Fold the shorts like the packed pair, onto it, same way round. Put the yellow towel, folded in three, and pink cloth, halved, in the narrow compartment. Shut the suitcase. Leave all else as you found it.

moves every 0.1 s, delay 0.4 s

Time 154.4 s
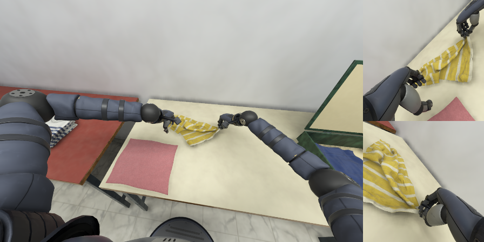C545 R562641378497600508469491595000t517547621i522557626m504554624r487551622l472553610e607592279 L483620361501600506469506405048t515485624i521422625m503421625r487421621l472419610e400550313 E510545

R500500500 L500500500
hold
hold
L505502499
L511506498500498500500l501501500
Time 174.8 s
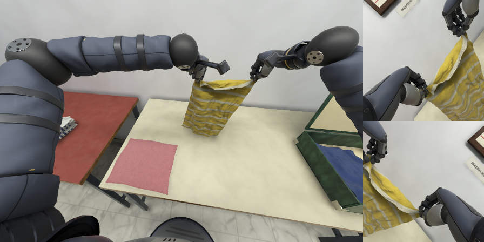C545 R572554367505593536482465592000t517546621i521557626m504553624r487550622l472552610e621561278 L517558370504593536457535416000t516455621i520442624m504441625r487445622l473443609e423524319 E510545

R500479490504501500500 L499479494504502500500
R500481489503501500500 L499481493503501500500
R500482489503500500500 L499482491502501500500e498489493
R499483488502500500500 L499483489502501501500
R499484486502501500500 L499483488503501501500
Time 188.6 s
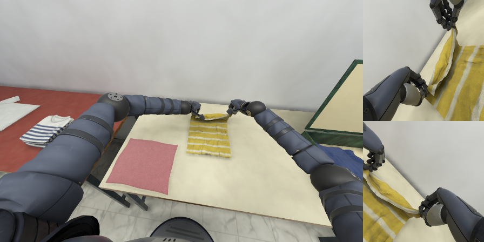C545 R576623393504595530490471595000t517546621i521557626m504553624r487550622l472552610e607589281 L521634401504595530442526423000t516455621i520442624m504441625r487445622l473443609e445561327 E510545

R496511486497500500500 L498504491497501501500
R497512486497501501500e505501493 L498505490497501501500
R497511486497501501500 L498505491497501500500
R497511487497500501500 L497505492497501500500
R497512489497500501500 L498506493497501501500
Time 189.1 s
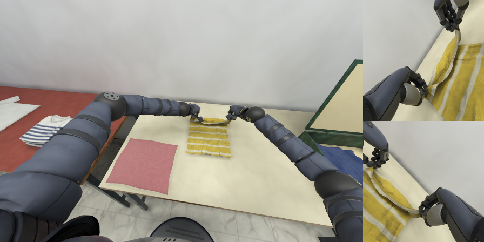C545 R574629385503597525491476597000t517546621i521557626m504553624r487550622l472552610e609592277 L520636396503597525440522423000t516455621i520442624m504441625r487445622l473443609e442560327 E510545

R498512491497501500500 L499506495497501501500
R498513492497501500500 L500507496497501500500
R498513492498501500500 L499508496498501500500
R498513493498501500500 L499509496498501501500e504499500
R499513494498501501500 L499508497498500501500
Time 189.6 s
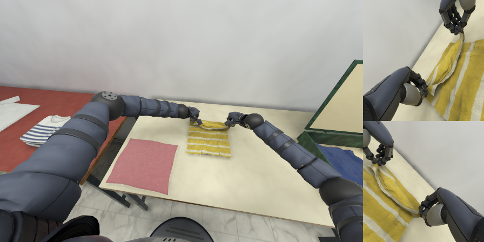C545 R573635379502598520492480598000t517547621i521557626m504553624r487550622l472552610e611594273 L519639392503598520438517423000t516455621i520442624m504441625r487445622l473443609e441560327 E510545

R499513494497501501500 L500506498498500500500
R499511495 L499507498498501500500
R498508496498501500500 L499505499498501500500
L500503499
hold
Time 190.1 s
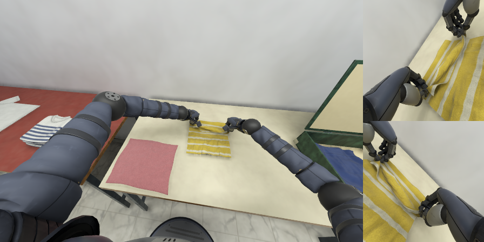C545 R572643374502599515494485599000t517547621i521557626m504553624r487550622l472552610e611597271 L519644390502599515437513424000t516455621i520442624m504441625r487445622l473443609e442560327 E510545

hold
R500500500
Rt501516493
Rt500510496i499488495m500498499r500502500l500502500
R500499500t499497501i500496498m500503501r500507500l500505500 L499499500t501490496
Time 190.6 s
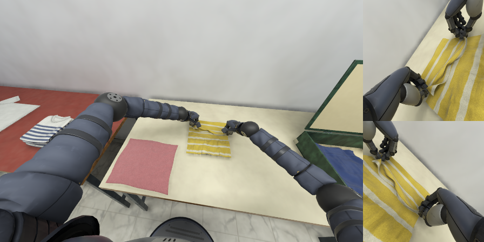C545 R571647372502599512495488599000t517547621i521557626m504553624r487550622l472552610e610598271 L518646389502599512436511424000t516455621i520442624m504441625r487445622l473443609e443561327 E510545

Rt499489503i500501499m500506501r500508500l500507500 L499499500499500501500t500495498i500506498r500499500l500499500
R500498500t498487503i500502499m500506501r500508500l499507500 L500499499t499506501i501500500m500499500r500495500l500495500
R501498499499501500500t499487502i500506500m500506500r500507500l500508500 L500498499t499512503i501497501m500497501r500493500l500493500
Rt500493500i500504500 Lt499515503i500495501m500495501r500493500l500493500
R500498500t500495500i500505500m500505500r500505500l501506500 L499498500t500512502i500494501m500495500r500495500l500495500
Rt500497500r500504500l500504500 Lt500506501r500497500
R500498499t500496500i500505500m500504500r500505500l500505500 L500498500499500500500t500504500i500496500m500496500r500496500l500496500
